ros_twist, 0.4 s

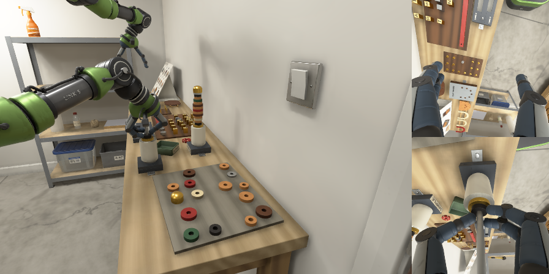R 490 130 117, 4 40 -91, -100 8 0, 13, tips 0 -16 129, 12 18 132, -12 12 130. L 533 707 297, 0 0 -100, -100 0 0, 126, tips 0 75 145, 12 -74 147, -12 -74 147. Base. Camera 385 -601 383, 37 86 -36, 92 -40 0

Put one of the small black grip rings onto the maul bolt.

right_twist: {linear: {x: 0.002, y: 0.000, z: 0.001}, angular: {x: 0.00, y: 0.00, z: 0.00}}
right_gripper: {position: 0.031}
right_thumb: {thumb_x: 0.000, thumb_y: -0.020, thumb_z: 0.000}
right_index: {index_x: 0.000, index_y: 0.016, index_z: 0.000}
right_middle: {middle_x: 0.000, middle_y: 0.028, middle_z: 0.000}
left_twist: {linear: {x: 0.000, y: 0.000, z: 0.000}, angular: {x: 0.00, y: 0.00, z: 0.00}}
left_gripper: {position: 0.126}
left_thumb: {thumb_x: 0.000, thumb_y: 0.000, thumb_z: 0.000}
left_index: {index_x: 0.000, index_y: 0.000, index_z: 0.000}
left_middle: {middle_x: 0.000, middle_y: 0.000, middle_z: 0.000}
cmd_vel: {linear: {x: 0.000, y: 0.000}, angular: {z: 0.000}}
